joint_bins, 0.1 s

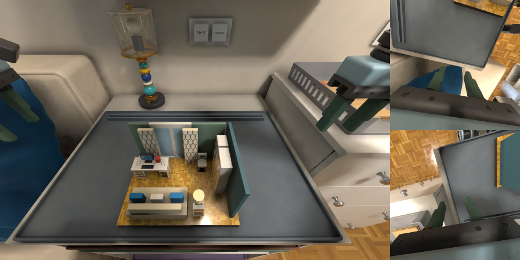R joints 149 58 -87 114 -67 107 -121, 430 -285 201, 0 0 -100, 0 100 0, 45. L joints -22 112 81 112 -69 106 -43, 431 357 197, 1 0 -100, -100 -1 -1, 45. Torso joints 320. Base. Head 0 45. Camera 223 0 392, 71 0 -71, 0 -100 0

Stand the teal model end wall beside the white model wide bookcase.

done
